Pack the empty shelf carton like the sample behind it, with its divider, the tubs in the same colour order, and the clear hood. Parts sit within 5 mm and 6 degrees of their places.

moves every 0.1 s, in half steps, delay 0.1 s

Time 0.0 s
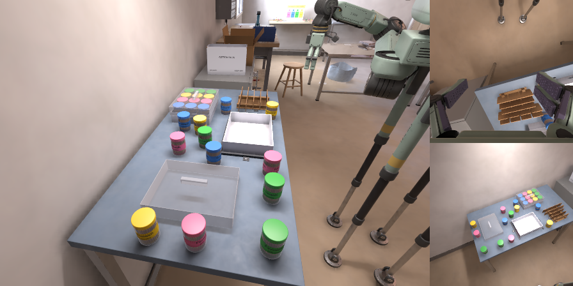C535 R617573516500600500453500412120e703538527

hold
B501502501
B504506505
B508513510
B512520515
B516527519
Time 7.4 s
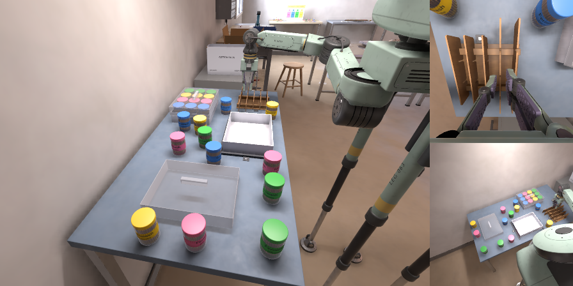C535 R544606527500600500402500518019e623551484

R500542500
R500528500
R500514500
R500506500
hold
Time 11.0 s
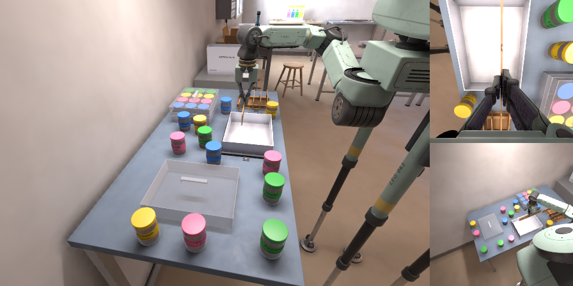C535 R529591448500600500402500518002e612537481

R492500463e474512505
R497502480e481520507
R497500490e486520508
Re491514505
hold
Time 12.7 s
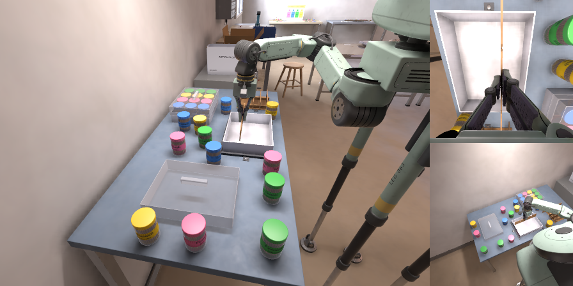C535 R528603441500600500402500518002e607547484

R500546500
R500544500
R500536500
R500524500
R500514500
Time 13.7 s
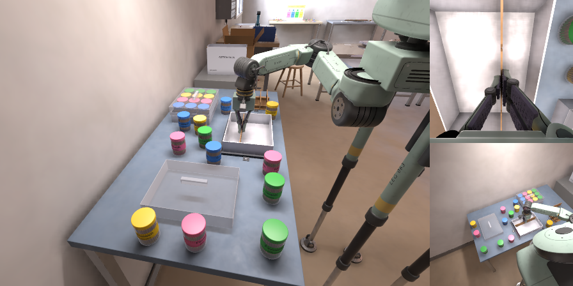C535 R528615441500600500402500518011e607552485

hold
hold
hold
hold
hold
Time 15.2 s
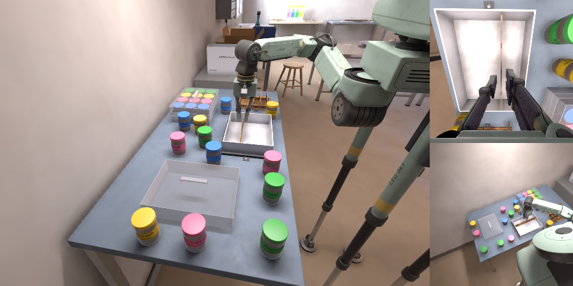C535 R528597444499600500402499518018e610545483

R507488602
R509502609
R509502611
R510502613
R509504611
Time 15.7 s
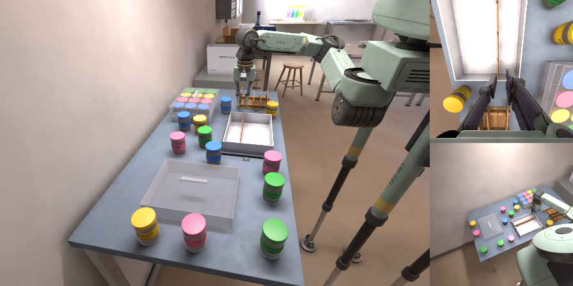C535 R530594470500600499402500518018e619550484

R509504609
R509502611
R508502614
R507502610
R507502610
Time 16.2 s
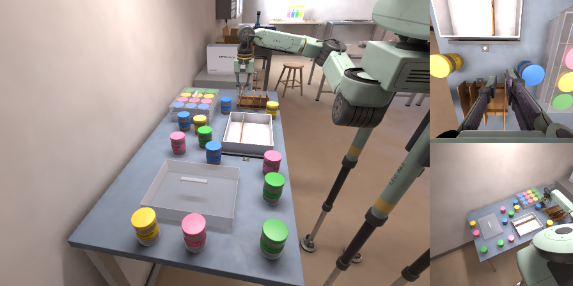C535 R532595499500600499402500518018e619553485

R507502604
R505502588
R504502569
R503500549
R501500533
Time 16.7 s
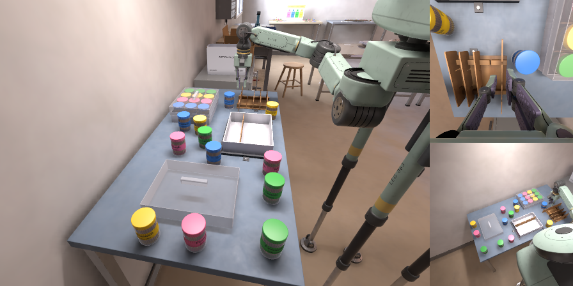C535 R534596523500600499402500518018e614554486

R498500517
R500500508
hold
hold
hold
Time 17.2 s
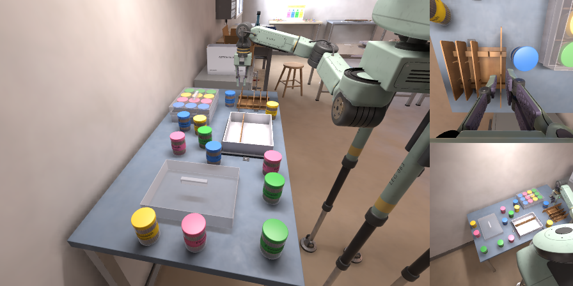C535 R535596525500600500402500518018e614554486

R500512506
R501528512
R502550516
R502562516
R501564512
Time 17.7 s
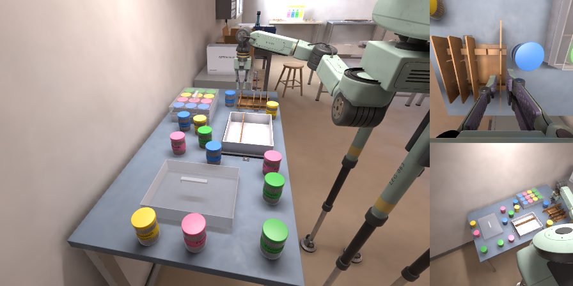C535 R535604528500600500402500518018e614558486

R502556506
R501540502
R500526500
R500514500
R500508500
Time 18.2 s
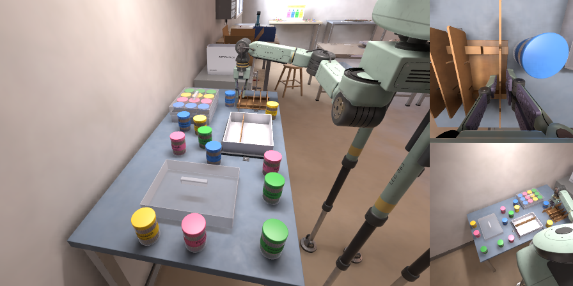C535 R535614529500600500402500518018e614563487

hold
hold
R500500500500500500482
hold
hold
hold
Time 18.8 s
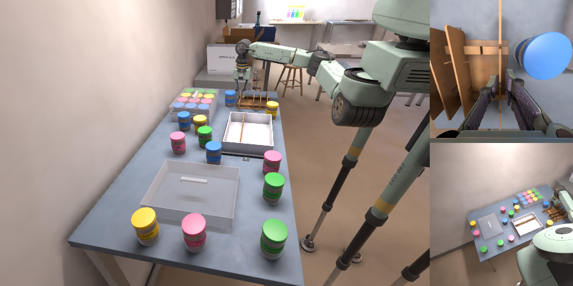C535 R535614529500600500402500518009e615563487

hold
hold
hold
hold
hold
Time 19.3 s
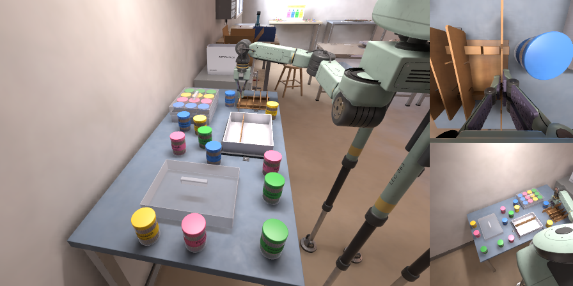C535 R535614529500600500402500518002e615563487

hold
R498484501
R498464501
R498432501
R498410499
R500402492
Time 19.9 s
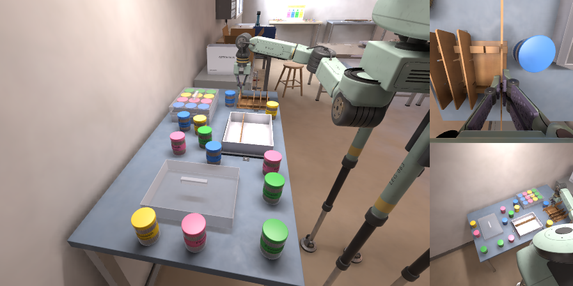C535 R535602529500600500402500518002e613557486

R502414477
R504446447
R507474419
R510494400
R510500392
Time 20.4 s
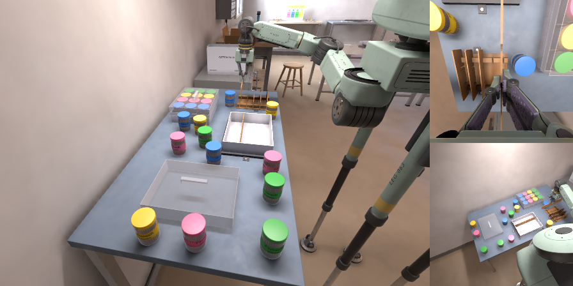C535 R536590514500600501402499518002e619550484

R510502390
R509502388
R509502386
R509504386
R509504386
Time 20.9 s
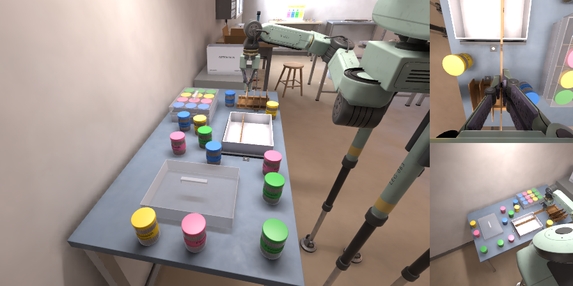C535 R539590482500600501402499518002e627548483

R509502388
R509502388
R509502386
R508502390e488476495
R509502394
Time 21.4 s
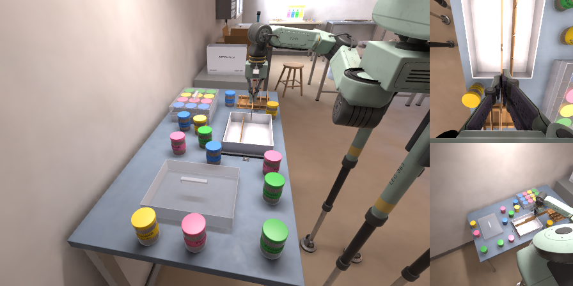C535 R541590457500600501402500518002e626544481

R508502407
R505502426
R503502449
R503502466
R501500481
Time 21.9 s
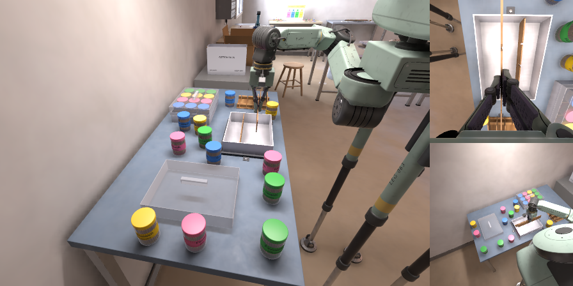C535 R542591439500600500402500518002e622540481

R500500492
hold
hold
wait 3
R500512500
R502526499
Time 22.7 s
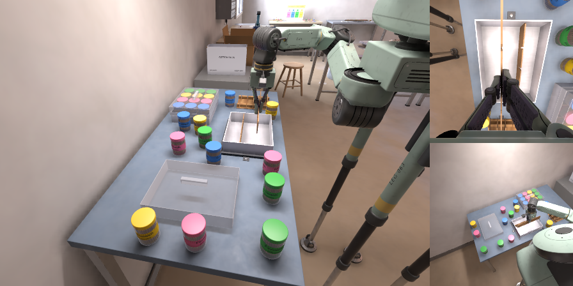C535 R542591438500600500402500518002e622540481

R502540499
R502544501
R502542499
R502538499
R500540500
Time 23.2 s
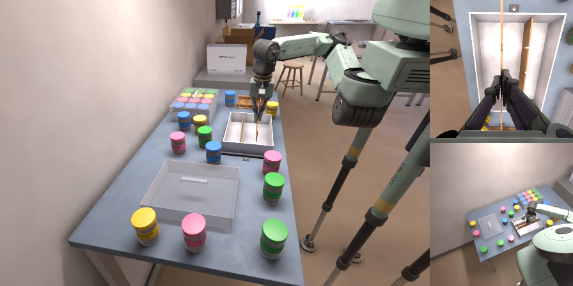C535 R543602438500600500402500518002e622545482

R500546500
R500548500
R500544500
R500534500
R500522500
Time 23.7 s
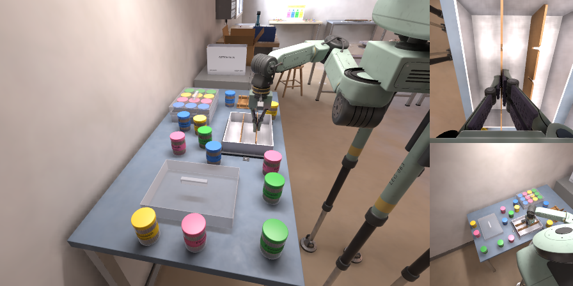C535 R543613438500600500402500518002e621549484

R500512500
R500506500
hold
hold
hold
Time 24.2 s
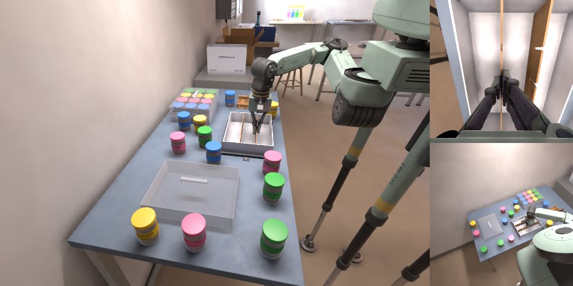C535 R543615438500600500402500518002e621550484

R500502500500500500512
hold
hold
hold
hold
